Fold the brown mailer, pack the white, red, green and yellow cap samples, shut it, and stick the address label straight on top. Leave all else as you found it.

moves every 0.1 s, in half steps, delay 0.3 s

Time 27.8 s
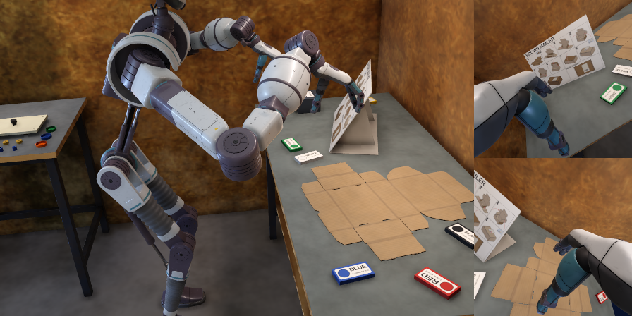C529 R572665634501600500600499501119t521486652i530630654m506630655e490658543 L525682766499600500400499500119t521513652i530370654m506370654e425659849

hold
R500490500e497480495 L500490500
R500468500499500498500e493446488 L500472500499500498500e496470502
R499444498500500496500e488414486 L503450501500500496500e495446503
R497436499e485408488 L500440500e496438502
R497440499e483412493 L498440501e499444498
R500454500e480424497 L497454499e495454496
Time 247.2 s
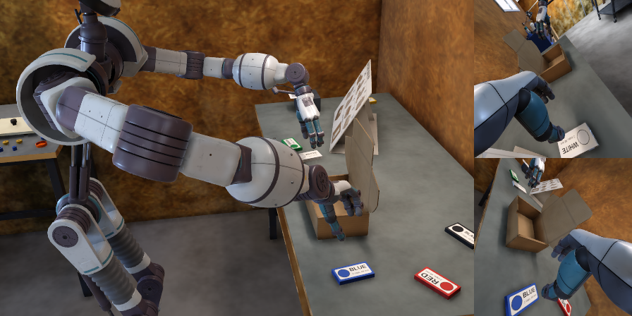C529 R563702519535594497551483584075t521510653i530606655m505606655e458594435 L555713673508600496475506597075t521490653i530394655m506394654e441651734

R612526447500524513500e543578534 L501566506
R618520454500524513500e556560554 L503550501
R621516463500524513500e568550573 L501530502
R617528470501524515500e573556586
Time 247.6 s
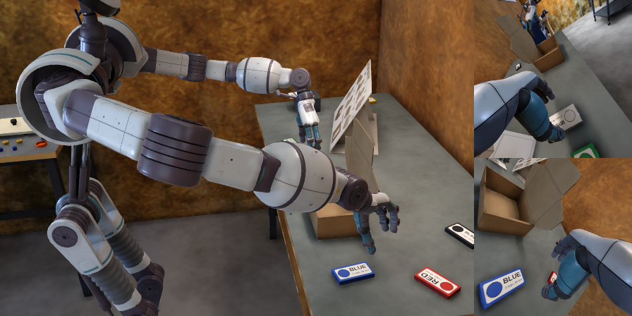C529 R583706507525596491565490576075t521510653i530606655m505606655e466601441 L553724682500600499474501597075t521490653i530394655m506394654e443653732

R605534476501522511500e567560589
R585542480502518508500e555560586
R552560486500512504500e538560568
R526572493e523558549
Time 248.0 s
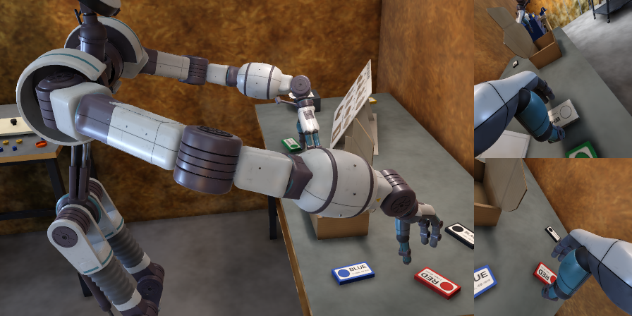C529 R605710500512599491577497564075t521510653i530606655m505606655e478613454 L554730682500600500474501597075t521490653i530394655m506394654e444656730

R508570498e511550530
R504554500e504538520
R499534498499502498500
R497520499
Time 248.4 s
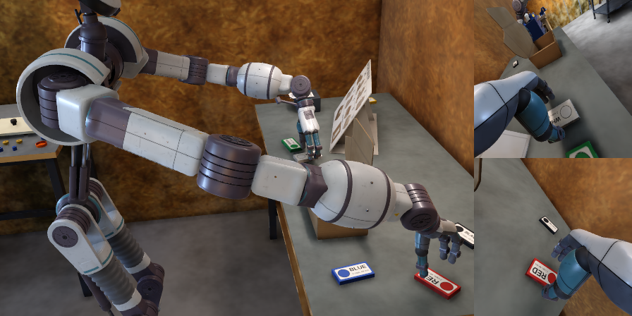C529 R615722497508599491581499558075t521510653i530606655m505606655e487625468 L554730682500600500474500597075t521490653i530394655m506394654e444656730

hold
hold
hold
hold
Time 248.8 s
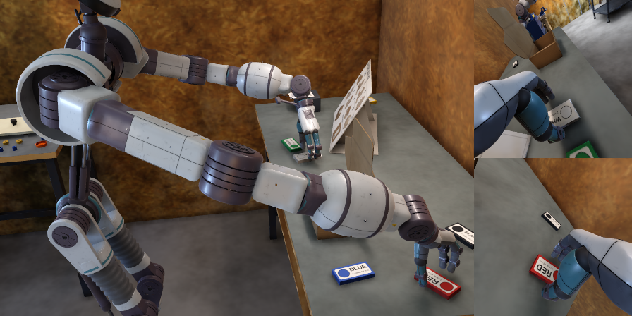C529 R615727497508599491582499558075t521510653i530606655m505606655e488630471 L554729682500600500474500597075t521490653i530394655m506394654e444655730

hold
R501500502 L500498500
R501500502
hold
hold
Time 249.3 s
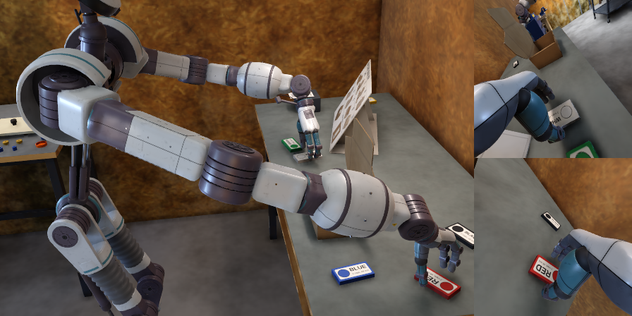C529 R615727497508599491582499558075t521510653i530606655m505606655e488630471 L554729682500600500474501597075t521490653i530394655m506394654e444655730

hold
L500502500
L498504501
L498508501
L500508500500498500500
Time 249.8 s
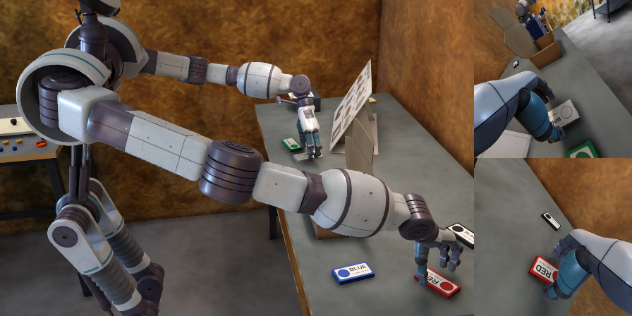C529 R615727497508599491582499558075t521510653i530606655m505606655e488630471 L554729682500600500474500597075t521490653i530394655m506394654e444655730

L500508500
L500508500
L500510500
L500510500
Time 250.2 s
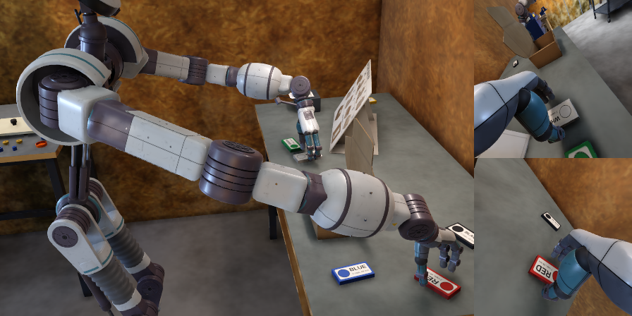C529 R615727498508599491582499558075t521510653i530606655m505606655e488630471 L553731682500600500473500596075t521490653i530394655m506394654e443656730

L500510500
L500512500
L500512500
L500512500
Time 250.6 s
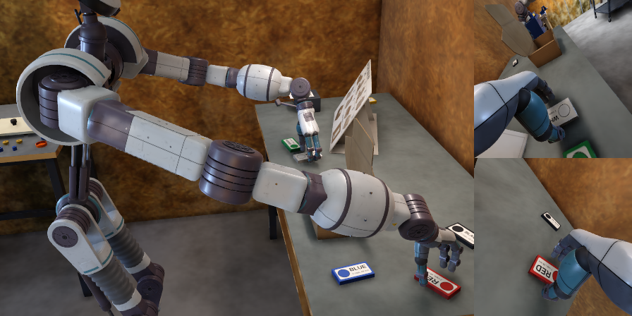C529 R615727497508599491582499558075t521510653i530606655m505606655e488630471 L553732682500600500473500596075t521490653i530394655m506394654e443657730

L500512500
L500512500
L500512500
L500500500
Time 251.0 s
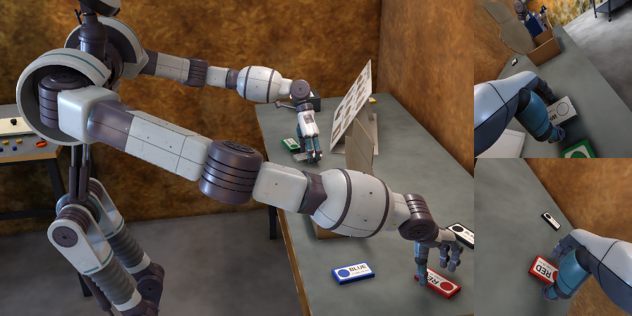C529 R615727497508599491582499558075t521510653i530606655m505606655e488630471 L553735682500600500473501596075t521490653i530394655m506394654e443658729

hold
Li500499500
hold
hold
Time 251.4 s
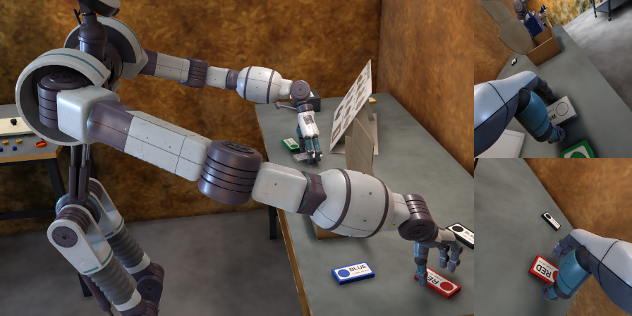C529 R615728497508599491582499558075t521510653i530606655m505606655e488630471 L553735682500600500473500596076t521490653i530394655m506394654e444658729

hold
L500498500
Lt500499500i500502500m500502500
Lt500495500i500505500m500505500
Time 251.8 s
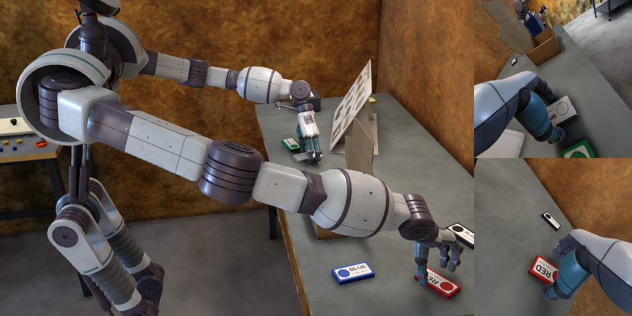C529 R615727497508599491582499558075t521510653i530606655m505606655e488630471 L553735682500600500473500596076t521490653i530394655m506394654e444658729

Li500505500
Li500505500m500505500
Lt500496500i500505500m500505500
Lt500496500i500505500m500505500
Li500505500m500505500
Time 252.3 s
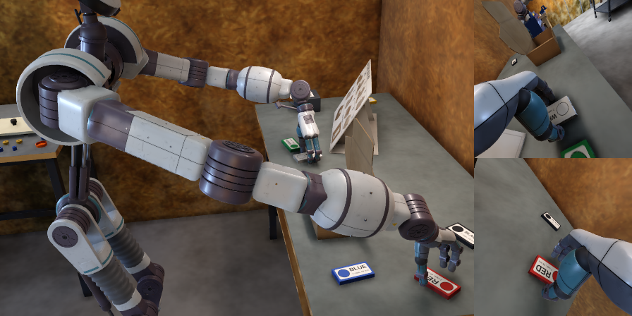C529 R615727497508599491582499558075t521510653i530606655m505606655e488630471 L554735682500600500473500596068t521486653i530398655m506398654e443658729

Lt500496500i500505500m500505500
Lt500496500i500505500m500505500
Lt500496500i500505500m500505500
Lt500496500i500505500m500505500
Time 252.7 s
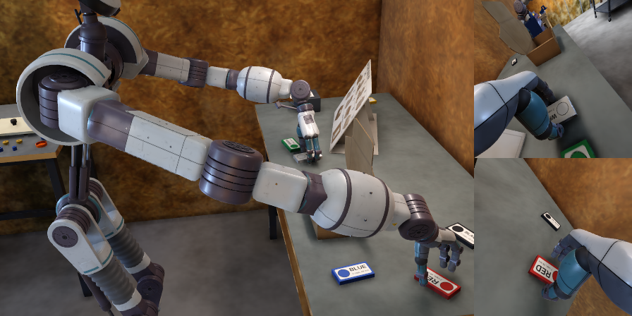C529 R615727497508599491582499558075t521510653i530606655m505606655e488630471 L554735682500600500473500596058t522483653i530404655m506404654e443658729

Lt499500500i500501500m499500500
Lt500494499i500502499m500501499
Lt500488498i500505499m500502499
Lt501485498i500508499m500505499
L500496500i500509499
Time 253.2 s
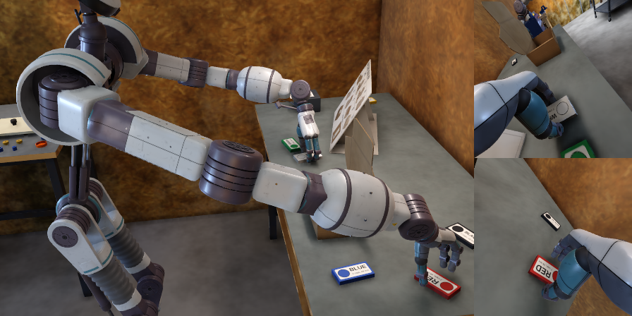C529 R615727497508599491582499558075t521510653i530606655m505606655e488630471 L554735682500600500473500596051t522481654i530409655m506409655e443658729

L500490500t501486498i500510498m500507498
L500480500
L500472500m500506499
L500460500
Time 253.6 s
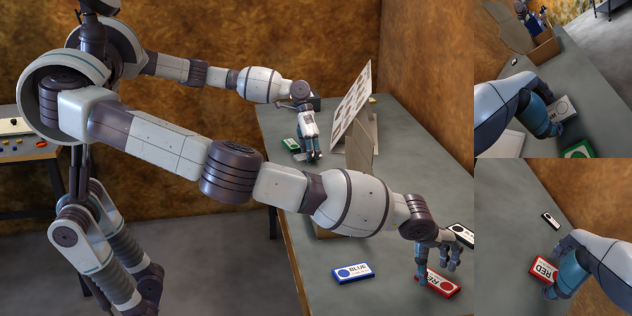C529 R615727497508599491582499558075t521510653i530606655m505606655e488630471 L553735682500600500473500596049t521478653i530409655m506409654e443658729

L500454500
L500466500
L498486501
hold
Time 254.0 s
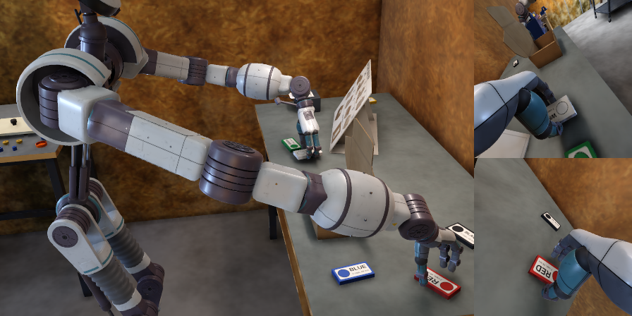C529 R615727497508599491582499558075t521510653i530606655m505606655e488630471 L553729682501600500473500596048t521478653i530410654m506409654e443656730

hold
hold
L502474487500496500500
L504446473500490500500
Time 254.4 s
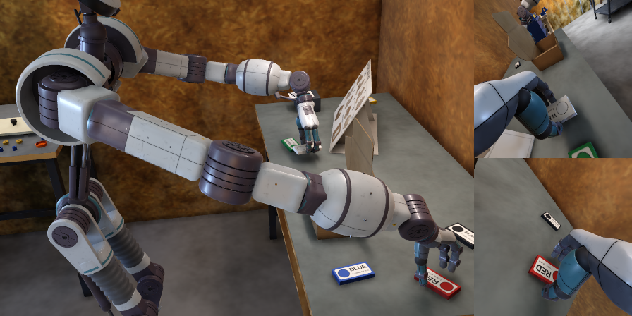C529 R615728497508599491582499558075t521510653i530606655m505606655e488630471 L553725682500600500473500596048t522478653i530410654m506409655e443654731

L506420456500484500500e499468514
L503416442498482501500
L506424422498484501500
L508442403498486501500
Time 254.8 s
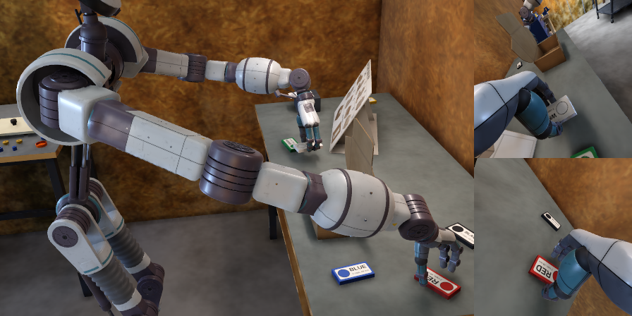C529 R615727498508599491582499558075t521510653i530606655m505606655e488630471 L554720680501600500470500596048t522478653i530410654m506409655e442653732

L509460393500488500500
L510468391499490498500e536502479
L510476386497490499500
L510482386498492501500
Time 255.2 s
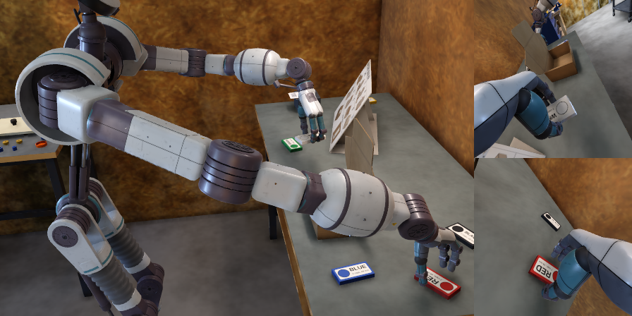C529 R615727498508599491582499558075t521510653i530606655m505606655e488630472 L555706665500600500460500592048t522478653i530410654m506409655e444649733

L510486386500492500500
L510486386499492498500
L509488384499492498500
L509488384499492498500e553510450
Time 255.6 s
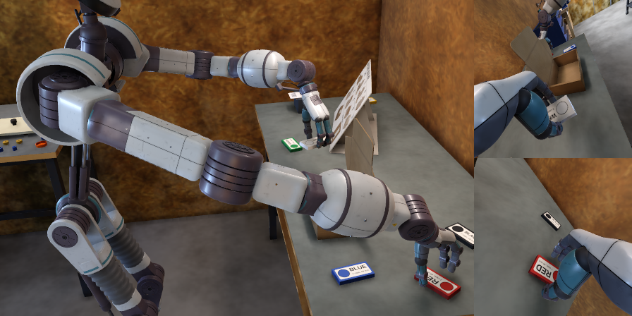C529 R615728497508599491582499558075t521510653i530606655m505606655e488630471 L556701643499600500453500588048t522478653i530410654m506409655e452650727

L510488386500492500500e552508445
L510492386500492500500e552510441
L509494384499490498500
L508504387499486498500
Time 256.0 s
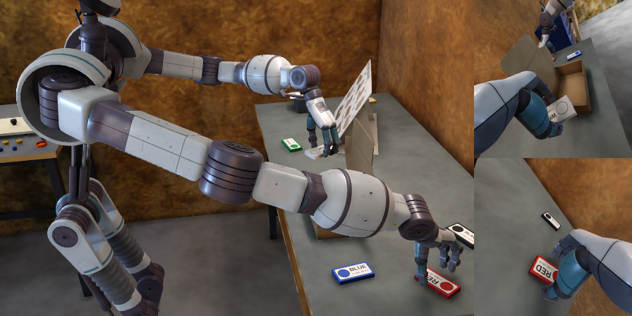C529 R615727498508599491582499558075t521510653i530606655m505606655e488630471 L558698620500600500448500586048t522478653i530410654m506409655e462653717

L509520393499482498500
L508538403500478500500
L507562431500480500500
L504576460499486498500
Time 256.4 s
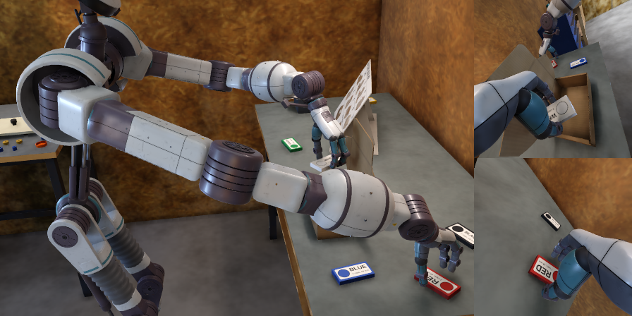C529 R615728497508599491582499558075t521510653i530606655m505606655e488630471 L560697597500600500442500581048t522478653i530410654m506409655e473656704

L501584486e487534484
L499582498499498498500
L500582504
L496584502
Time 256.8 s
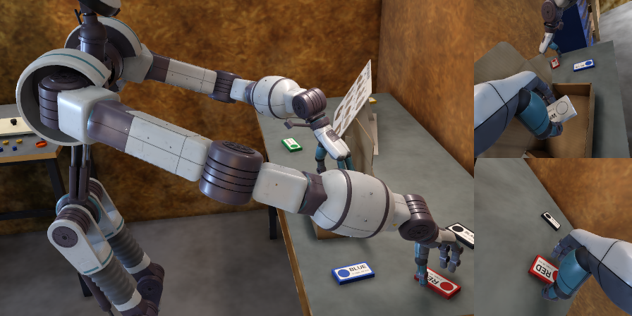C529 R615728497508599491582499558075t521510653i530606655m505606655e488630471 L561708582499600500432499573048t522478653i530410654m506409655e476664693

L500572500
L502554499
L501540502
L498532501t500489499i500507499m501504499
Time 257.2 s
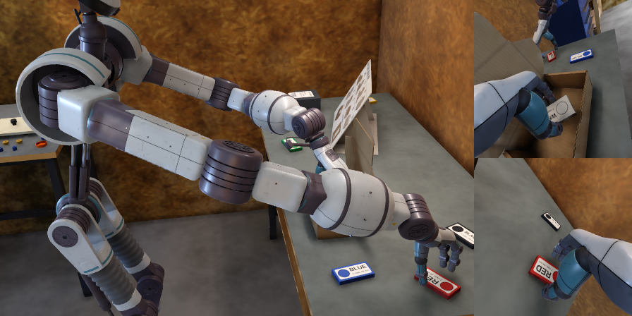C529 R615728498508599491582499558075t521510653i530606655m505606655e488630472 L561724582499600500431500573048t522478653i530410654m506409655e473670690

L499518503t500496500i500502500m500502500
Lt500501500i500499500m500499500
hold
Li500499500m500499500
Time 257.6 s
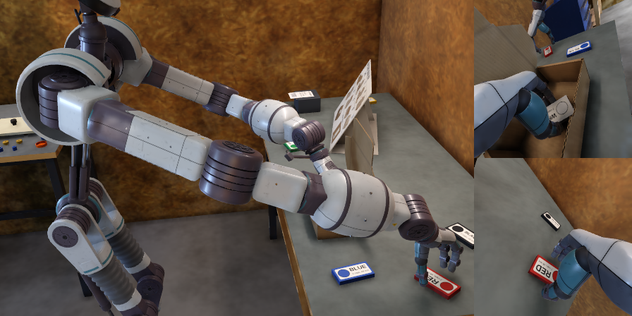C529 R615727497508599491582499558075t521510653i530606655m505606655e488630471 L561733582500600499431500573048t521478653i530410654m506409655e471673689

Lt500501500i500499500m500499500
Lt500502500i500497500m500497500
Lt500506500i500492500m500491500
Lt500506500i500492500
Lt500503500
hold
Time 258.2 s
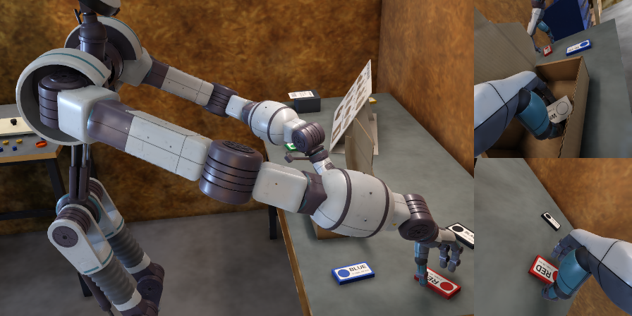C529 R615727497508599491582499558075t521510653i530606655m505606655e488630472 L561734582500600499431500573054t521481653i530407654m506407655e471674689

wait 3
R500502500
R500504500
R501508502
R501508502
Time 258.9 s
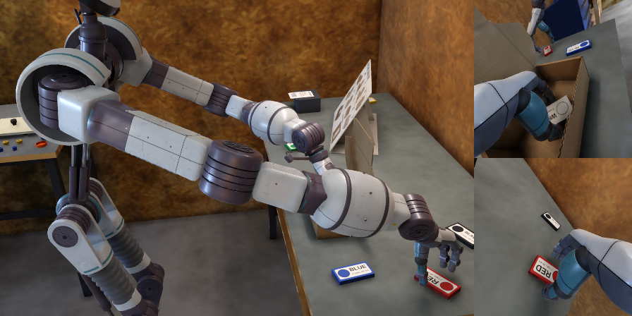C529 R615727497508599491582499558075t521510653i530606655m505606655e488630472 L561734582500600499431500573066t521486653i530399654m506399655e471674689

R503508501
R502508499
R500508500
R500510500
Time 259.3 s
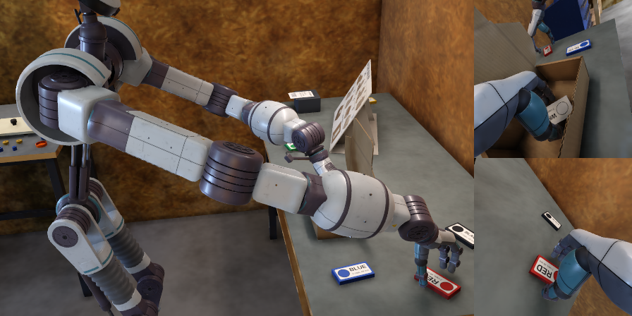C529 R615729498508599491582499558075t521510653i530606655m505606655e488631472 L561734582500600499431500573066t521486653i530399654m506399655e471674689

R501510502
R501512502
R500512500
R500512500
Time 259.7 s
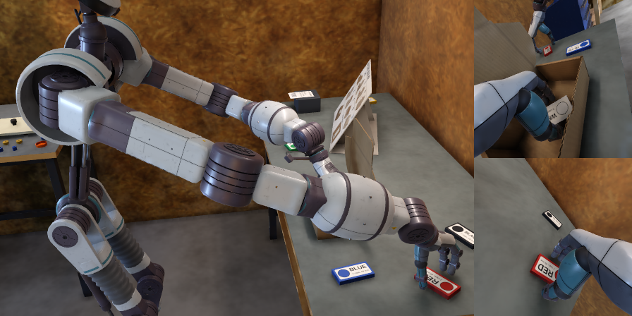C529 R615730498508599491582499558075t521510653i530606655m505606655e488633473 L561734582500600499431500573066t521486653i530399654m506399655e471674689

R500512500
R500512500
R500510500
R500500500
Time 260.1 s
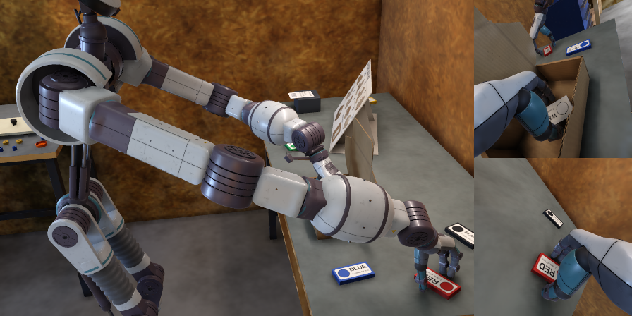C529 R615733498508599491582499558075t521510653i530606655m505606655e488635474 L561734582500600499431500573066t521486653i530399654m506399655e471674689

hold
hold
hold
hold
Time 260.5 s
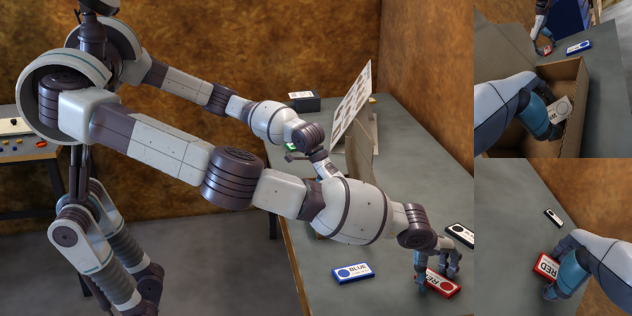C529 R615734498509599491582498558075t521510653i529606655m505606655e488636475 L561734582500600499431500573066t521486653i530399654m506399655e471674689

Ri501500499
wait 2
R500498500t501502500i500498500m500498500
Rt501505500i499494501m500495500
hold
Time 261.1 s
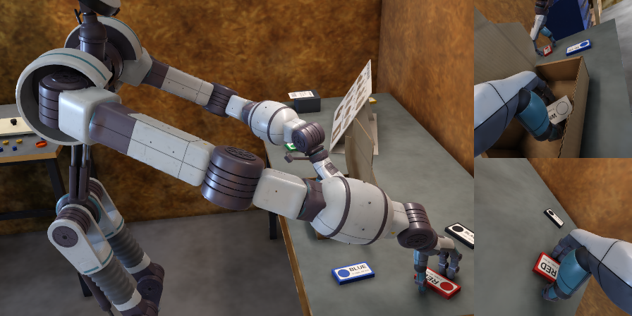C529 R615734498508599491582499558076t521510653i530606654m505606655e488636475 L561734582500600499431500573066t521486653i530399654m506399655e471674689

Rt500504500i500495500m500495500
Rt500504500i500495500m500495500
Ri500495500m500495500
Rt500504500i500495500m500495500
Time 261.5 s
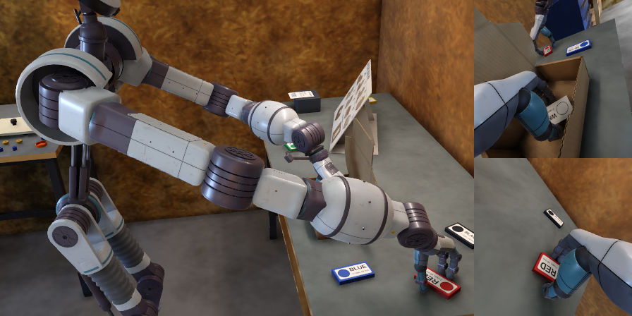C529 R615733498508599490582499558067t522514653i530600655m505602655e488635475 L561734582500600499431500573066t521486653i530399654m506399655e471674689

Rt500504500i500495500m500495500
Rt500504500i500494500m500495500
Rt500504500i500495500m500495500
Rt500499500i500499500m500495500
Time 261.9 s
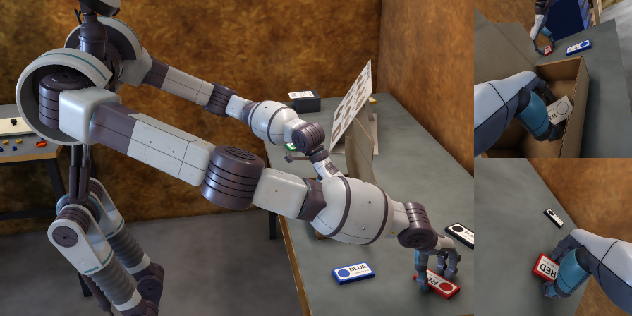C529 R615733498508599491582499558057t522518653i530595655m506596655e488635475 L561734582500600499431500573066t521486653i530399654m506399655e471674689

Rt500501500i500498500m500499500
Rt500507499i500495499m500499499
Rt500514498i500492498m500498498
Rt501516498i500491498m500496499
R500496500
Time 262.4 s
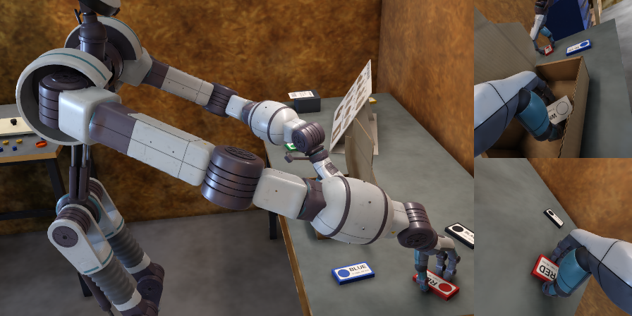C529 R615733498508599491582499558052t522519654i530591655m506591655e488635475 L561734582500600499431500573066t521486653i530399654m506399655e471674689

R500490500t501515498i500490498m500495499
R500480500
R500472500
R500460500
